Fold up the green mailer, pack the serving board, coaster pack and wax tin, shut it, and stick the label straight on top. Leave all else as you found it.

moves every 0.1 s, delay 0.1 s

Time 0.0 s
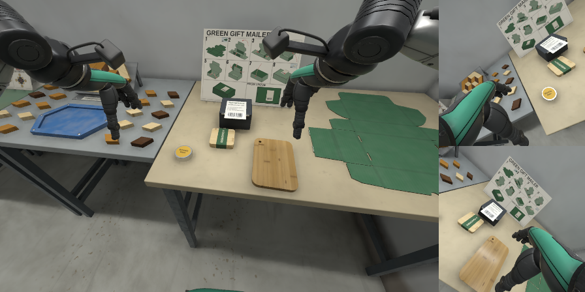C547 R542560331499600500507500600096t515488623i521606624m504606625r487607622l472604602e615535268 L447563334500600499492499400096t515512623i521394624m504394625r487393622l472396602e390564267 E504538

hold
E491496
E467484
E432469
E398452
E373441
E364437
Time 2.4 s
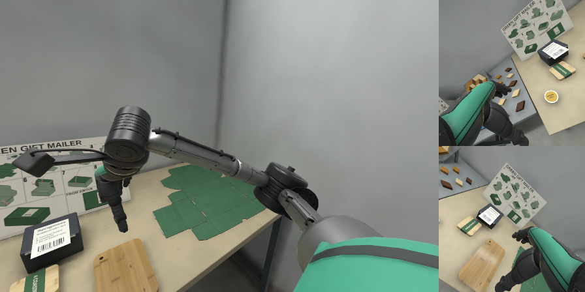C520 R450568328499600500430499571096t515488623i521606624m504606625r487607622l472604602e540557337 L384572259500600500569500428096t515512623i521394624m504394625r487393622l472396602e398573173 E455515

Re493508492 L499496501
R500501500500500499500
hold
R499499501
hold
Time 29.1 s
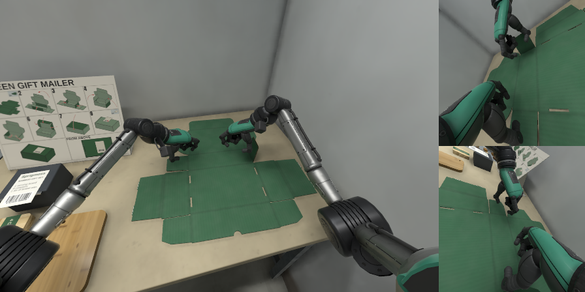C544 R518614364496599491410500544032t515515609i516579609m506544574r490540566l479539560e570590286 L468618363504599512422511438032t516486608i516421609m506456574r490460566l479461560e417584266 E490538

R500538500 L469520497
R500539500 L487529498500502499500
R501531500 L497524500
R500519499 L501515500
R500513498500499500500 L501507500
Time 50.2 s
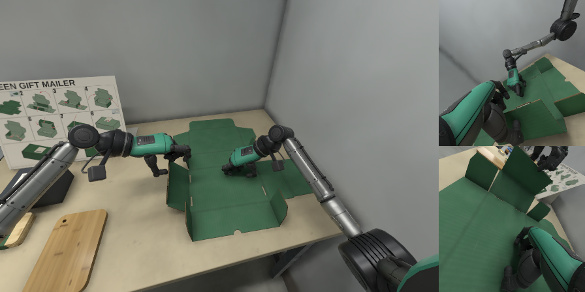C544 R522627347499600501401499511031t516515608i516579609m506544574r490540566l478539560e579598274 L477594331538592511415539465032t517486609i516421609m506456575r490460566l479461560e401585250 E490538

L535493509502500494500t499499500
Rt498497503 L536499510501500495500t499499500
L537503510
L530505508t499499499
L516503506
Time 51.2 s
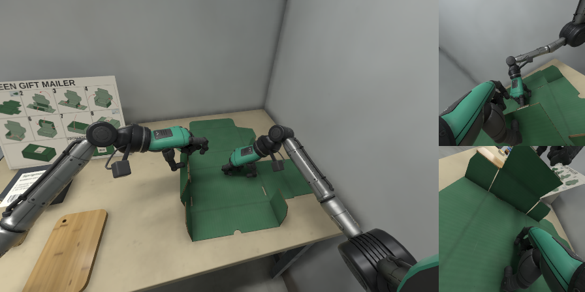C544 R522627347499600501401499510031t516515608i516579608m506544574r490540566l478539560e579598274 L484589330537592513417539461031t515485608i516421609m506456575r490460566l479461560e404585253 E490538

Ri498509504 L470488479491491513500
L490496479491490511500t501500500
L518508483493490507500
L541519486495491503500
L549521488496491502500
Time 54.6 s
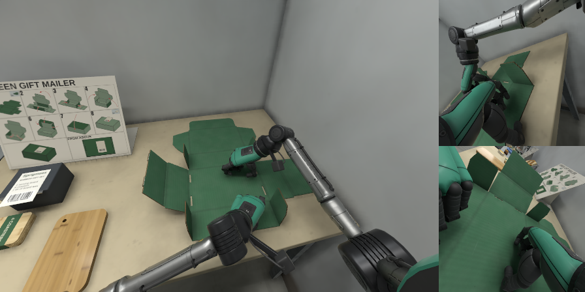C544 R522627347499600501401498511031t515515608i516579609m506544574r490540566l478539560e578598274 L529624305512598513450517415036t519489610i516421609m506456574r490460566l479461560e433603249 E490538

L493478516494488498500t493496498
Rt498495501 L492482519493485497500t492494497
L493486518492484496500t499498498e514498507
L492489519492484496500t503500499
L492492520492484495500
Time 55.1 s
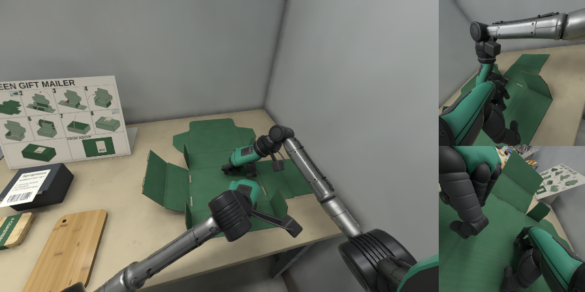C544 R522627347499600501401499510031t515515608i516579609m506544574r490540566l478539560e579598274 L526615312515599505473509404031t514485608i516421609m506456574r490460566l479461560e440602253 E490538

Ri498513504 L492497520494484495500t502501500
L491500522496483495500
L491501523498484495500
L492502523499487495500
L496503516500492497500
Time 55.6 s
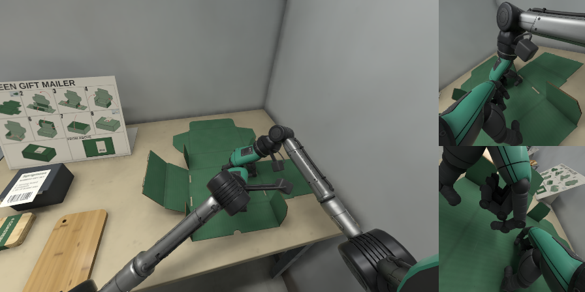C544 R522627347499600501401499510031t515515608i516579609m506544574r490540566l478539560e579598274 L522614320522597503498503400032t515485608i516421609m506456574r490460566l479461560e444603253 E490538

hold
hold
L499501503
L499501503
Rt497495500 L501501498501504501500
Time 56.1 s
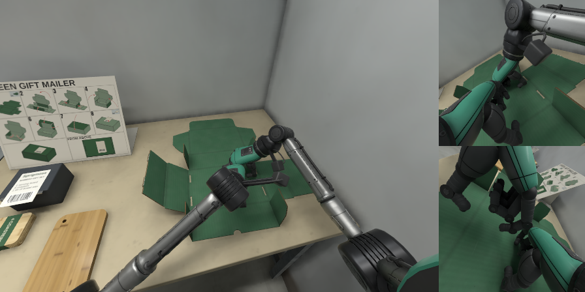C544 R522627347499600501401499510031t515515608i516579609m506544574r490540566l478539560e579598274 L522614323524597504503503400032t515485608i516421609m506456574r490460566l479461560e445603253 E490538

L505501488502510504500
L508501481502515506500
Rt498495500 L509501479502517506500
L509503479503518506500
L509508479504517505500
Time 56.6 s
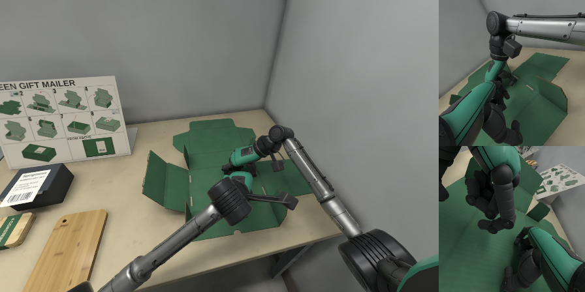C544 R522627347499600501401499511031t515515608i516579609m506544574r490540566l478539560e579598274 L525615313517599504479508403032t515485608i516421609m506456574r490460566l479461560e441603252 E490538

Rt498494500 L509512479506517504500e484500496
L508515479507517504500e482500495
Rt498493500 L507519481507515503500e482500493
L506524485506513503500
L504525491504509502500
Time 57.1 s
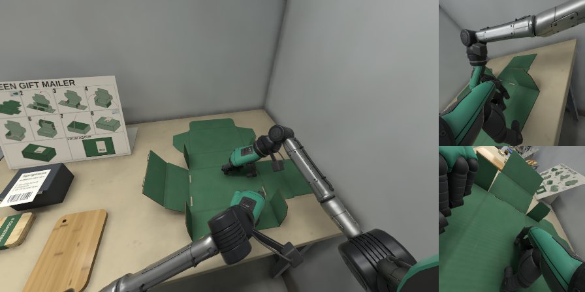C544 R522627347499600501401499511032t515514608i516579609m506544574r490540566l478539560e579598274 L528621303512599512455516412032t516485608i516421609m506456574r490460566l479461560e435603250 E490538

Rt499493500 L502521498
Rt499492500 L500514503
L500507504
L499505504
hold
Rt500492499
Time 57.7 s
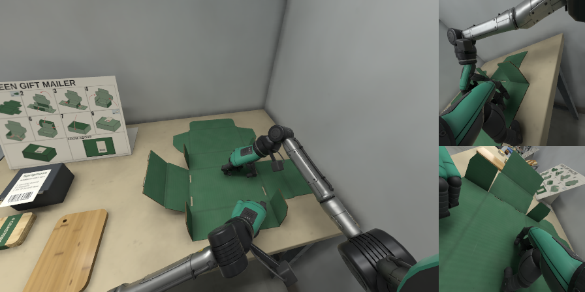C544 R522627347499600502401499510033t515514608i515580609m506544574r490540566l478539560e579598274 L529627301512598513450517415032t516485607i516421609m506456574r490460566l479461560e432603248 E490538

Lt500501501
hold
Lt500501502
L499505506
Rt501492500 L498505509
L498505512
L498505513
Ri499512503 L498505510
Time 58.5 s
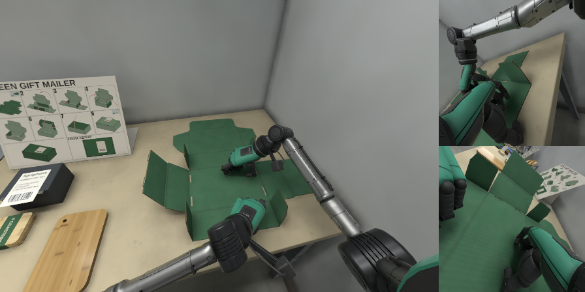C544 R522627347499600502401499510033t515514608i515580609m506544574r490540566l478539560e579598274 L529627303512598513450517415032t517486608i516421609m506456574r490460566l479461560e432603248 E490538

Rt502492500 Lt498500501
hold
Rt502491500i499511503 L499506506t496499501
hold
Ri498510503
Lt495498501
Rt502492500i498509503 L498506508
L498505510
Rt503492500i499508503 L497505511
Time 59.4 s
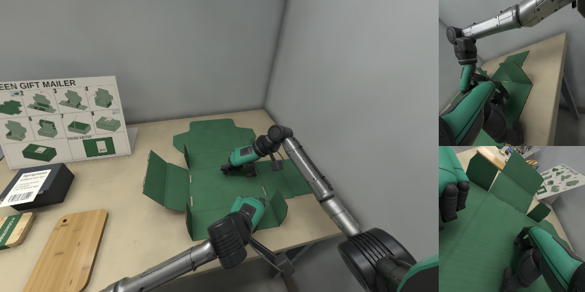C544 R521627347499600502400499510034t515513609i515581609m506544574r490540566l478539560e579598274 L529627304512598513450517415033t517487608i516421609m506456574r490460566l479461560e432603249 E490538

Lt494497500
hold
Ri499507503 L498506509t492495500
hold
Lt492494499
Lt491494499
Ri499506502
L498504510t491493499
L497503510
Ri499505502 L497502510t491493499
L497501510t491492498
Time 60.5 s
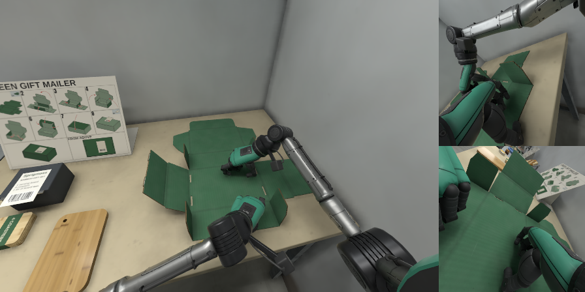C544 R521627348500600502400499510034t515513609i515581609m506544574r490540566l478539560e578597275 L529627305512598513450517415034t517488609i516421609m506456574r490460566l479461560e433603249 E490538

L497498510t490492498
Ri499504502 L497495510t490491497
L498491511
L497487512500500500500
L496485515498496499500t491490496
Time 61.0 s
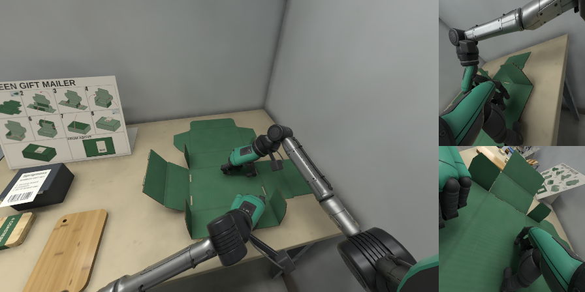C544 R521627348500600502401500510034t515513609i515581609m506544574r490540566l478539560e578597275 L529624305512598513450517415034t516488609i516421609m506456574r490460566l479461560e433602250 E490538

Ri500503502 L495486517497493499500
L496491515498494500500t490489495
Rt503492500i500502502 L499497507498498500500t500498499
Lt506506502
Ri499503502 Lt507507503
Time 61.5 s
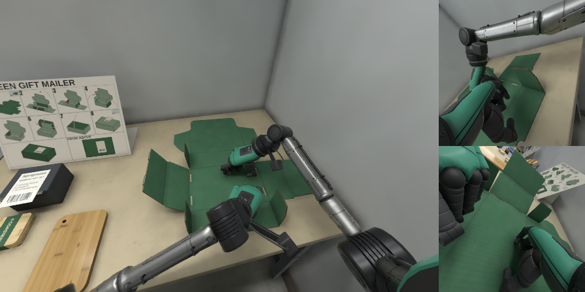C544 R521627347500600502401500510035t516512608i516580609m506544574r490540566l478539560e579597274 L527620308512599510457515411027t511480606i516421609m506456574r490460566l479461560e435602251 E490538

L501501502t505505502
hold
hold
Ri500502502 L502501503
L503501503
hold
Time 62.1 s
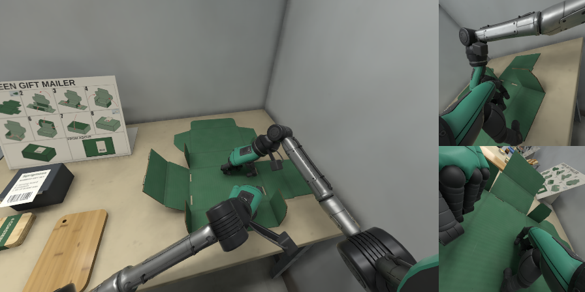C544 R521627347500600502401500510035t515512608i515580609m506544574r490540566l478539560e579597274 L527620308512599511457515411032t516485608i516421609m506456574r490460566l479461560e435602251 E490538

hold
hold
L505510490499505505500
L508519480498509508500
L507523483498508507500e499500500
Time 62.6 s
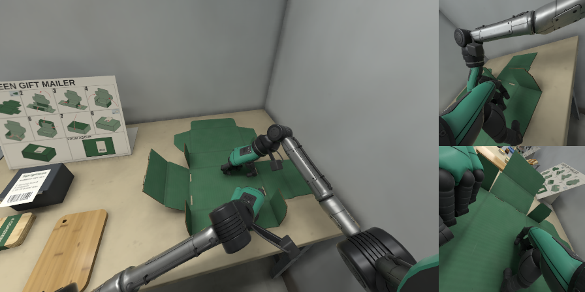C544 R521627347500600502401500510035t515512608i515580609m506544574r490540566l478539560e579597274 L529622305509599509453513413032t516485608i516421609m506456574r490460566l479461560e436602251 E490538

L503521495
Ri500501502 L501514502
hold
L501503502500500500500
hold
Lt500501501
hold
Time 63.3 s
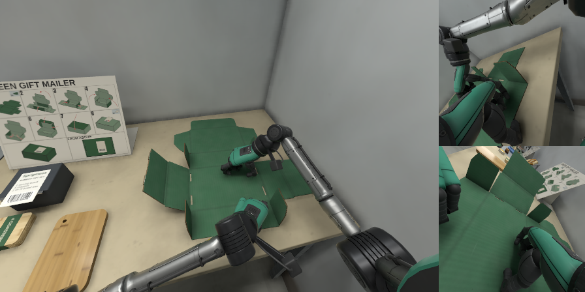C544 R521627347500600502401500510035t515511609i515580609m506544574r490540566l478539560e579597274 L530628302505600508448510415031t515485608i516421609m506456574r490460566l479461560e436602251 E490538

Lt501502501
L500503504
L500503508
L499503510
L499504512t500501502
L499504511
Lt498500502
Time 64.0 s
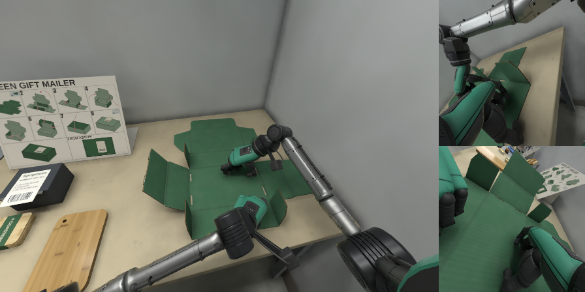C544 R521627348500600502401500510035t515511609i515580609m506544574r490540566l478539560e579597274 L530628305505600508448510415033t517487608i516421609m506456574r490460566l479461560e436602252 E490538

hold
Lt496498501
hold
Ri500501502 Lt495497500
hold
Lt495497500
L499502506t494496500
L499498507
L499493508
Ri500500502 L499488508
